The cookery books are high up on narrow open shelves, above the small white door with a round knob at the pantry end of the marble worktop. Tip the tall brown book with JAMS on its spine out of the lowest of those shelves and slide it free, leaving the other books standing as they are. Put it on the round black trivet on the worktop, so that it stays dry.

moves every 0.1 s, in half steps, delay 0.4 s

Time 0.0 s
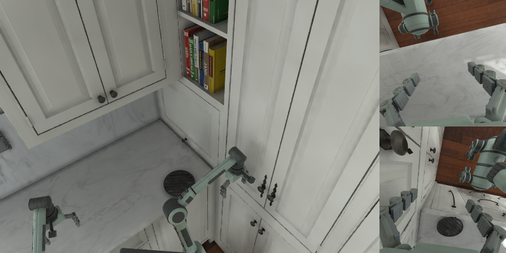C543 R536783440500600500420500440116e469755398 L347783391500600500420500440116e361762317

hold
R500496500 L500496500
R500486500e500486500 L500486500e500486500
R500474500e500472500 L500474500e499472497
R500462500e500462500 L500462500e500462500
R500454500e502460501 L500452500e503460503
R500450500e504458502 L500450500e502458505
R500456500e502458501 L500456500e499460502
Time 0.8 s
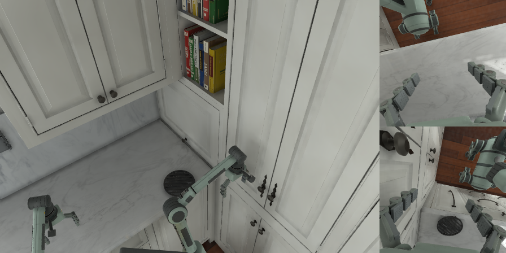C543 R535781440500600500420500440116e470754398 L347781391500600500420500440116e362761317

R500460500e500460500 L500462500e500460500
R500462500e500460500 L500462500e500460500
R500460500e500460500 L500460500e500460500
R500460500e500460500 L500460500e500460500
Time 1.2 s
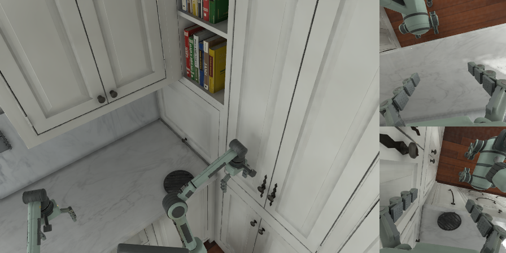C543 R536770440500600500420500440116e470745398 L347770391500600500420500440116e362752318

R500462500e500460500 L500462500e500460500
R500462500e500460500 L500460500e500460500
R500460500e500460500 L500460500e500460500
R500460500e500460500 L500462500e500460500
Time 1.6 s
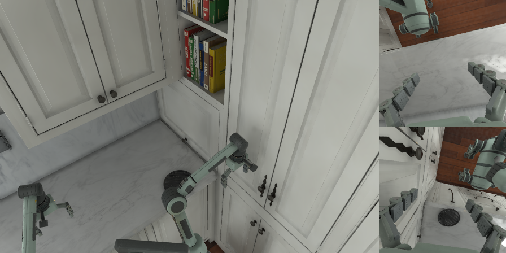C543 R535761440500600500420500440116e470736398 L347761391500600500420500440116e362743318

R500462500e500460500 L500462500e498460499
R500468500e496460498 L500466500e497460497
R500478500e494466498 L500478500e496466494
hold
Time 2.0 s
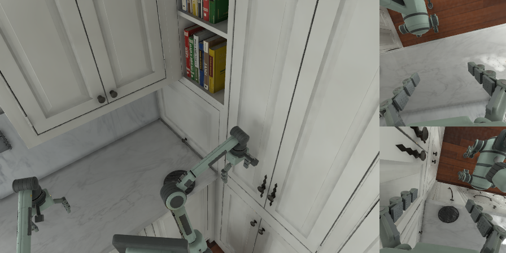C543 R535752440500600500420500440116e470727398 L347752391500600500420500440116e362734318

hold
hold
hold
hold
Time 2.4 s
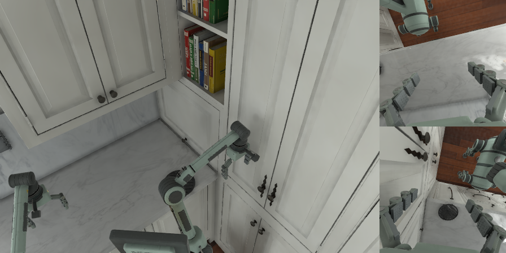C543 R536746440500600500420500440116e469719398 L347746391500600500420500440116e361725317

R492488508499498491460
R484472517497494481460
R471452531494488467460
R462438543493484456500
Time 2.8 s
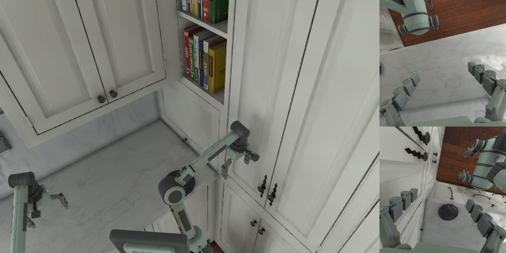C543 R535746440500600500420500440116e469719398 L347746391500600500420500440116e361725317

R456426553492482447460e443528517
R453418558493480440462e446530518
R455414559494480439500e450534525
R456414562494480439500e456534527
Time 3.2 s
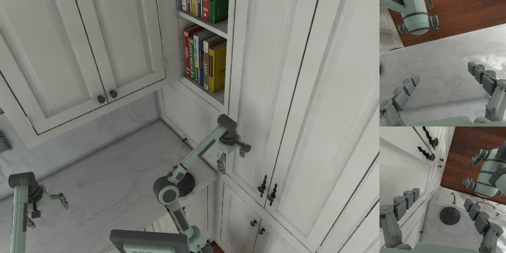C543 R531739445519598498425513435105e464721400 L348746391500600500420500440116e361725317

R457412564491480440500e462532527
R458412567492480438500e469530528
R460412568492480438500
R460412568492478438500
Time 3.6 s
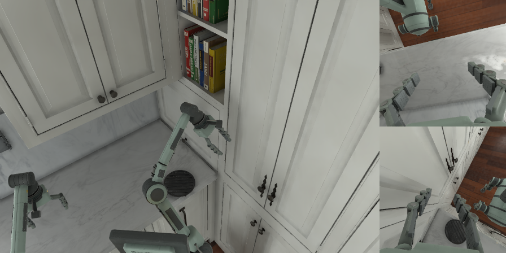C543 R521720458560580498448538424061e452728405 L347747391500600500420500440116e361725317

R462410569492478438500
R462408569492478438500
R465410572494478439500
R467410573494480439500e485524515
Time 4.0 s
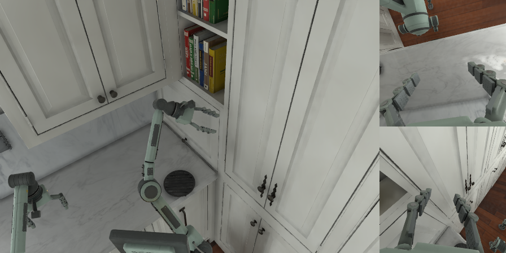C543 R511701473590544506481549415061e445735411 L347747391500600500420500440116e361725317

R466410575492480438500
R468410575492478438500
R470410576492478438500
R470412574492480438500
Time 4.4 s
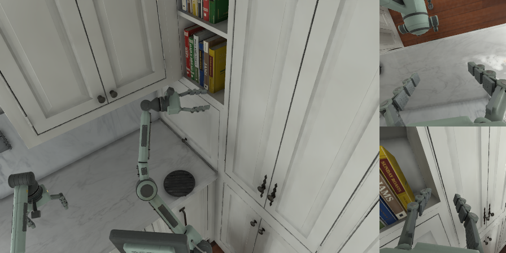C543 R503681488598500520518544412061e441741416 L347746391500600500420500440116e361725317

R474420571492480442500
R477430564493482449500
R485446546497486462500
R494464530498490475500
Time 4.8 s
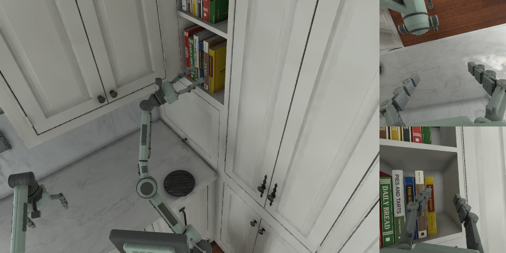C543 R495661505584459535547523415061e440745421 L347746391500600500420500440116e361725317

R498482514499494487500
R501494503
hold
hold
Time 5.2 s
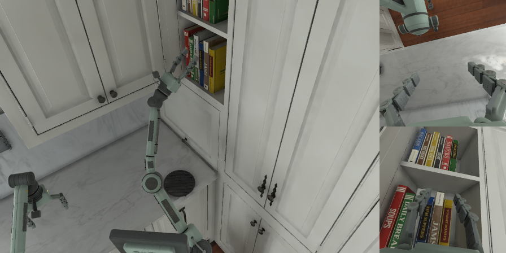C543 R490648517562437546560501420061e445747428 L347746391500600500420500440116e361725317

hold
hold
R511496505501500498492
R523492512502500496500
R536488522502500496500
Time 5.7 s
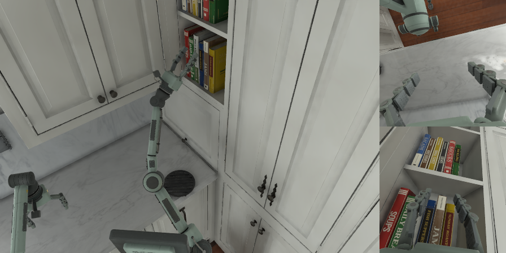C543 R490647518559434547562499421061e446747430 L347746391500600500420500440116e361725317

R545482528502500494500
R547480527503500493500
R545484528503498493500
R537486526503498493500
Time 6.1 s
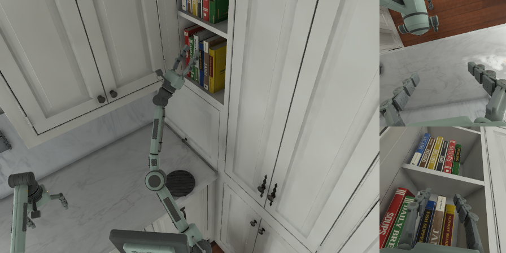C543 R493646520558433547561498421061e449747431 L347746391500600500420500440116e361725317

R533488525505500493500
R525490517
R517494512501498498500
R507496505
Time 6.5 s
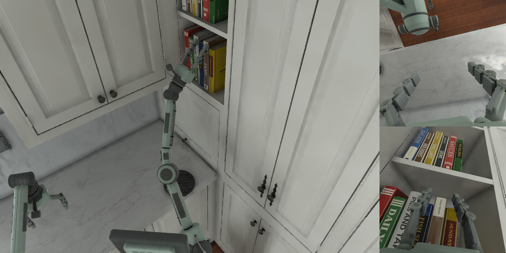C543 R503642526555430545562497421053e462745438 L347746391500600500420500440116e361725317

hold
hold
R502502501501500498460
R500500500501500498460
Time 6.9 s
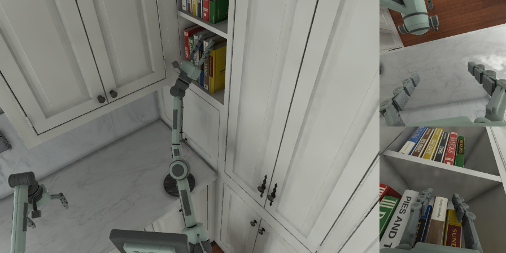C543 R508640530553427544562497421053e474743441 L348746391500600500420500440116e361725317

R497500501500500500460
hold
R501500498500500500460
R502500501500500500465
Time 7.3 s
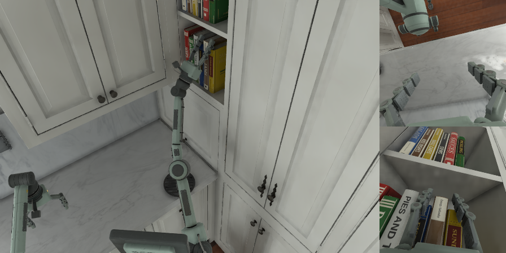C543 R508640530552427544562497421053e474743441 L347746391500600500420500440116e361725317

hold
hold
hold
hold
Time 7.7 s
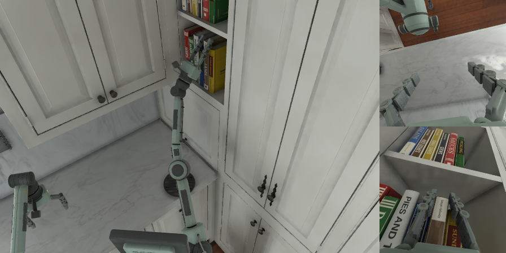C543 R508640530552427544562497421034e474743441 L347746391500600500420500440116e361725317

hold
R496500498501500498500
R490500493502500494500
R476502485507502490500
R466502477511504485500e447532508
R458506471516504483500 L500500500
R453508467519504482500
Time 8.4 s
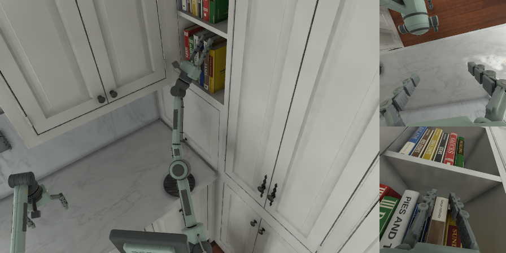C543 R508640530552427543562498421033e475743441 L347746391500600500420500440116e361725317

R450512465519504482500
R450514465517502481500
R460514472513500484500
R473510482508500491500
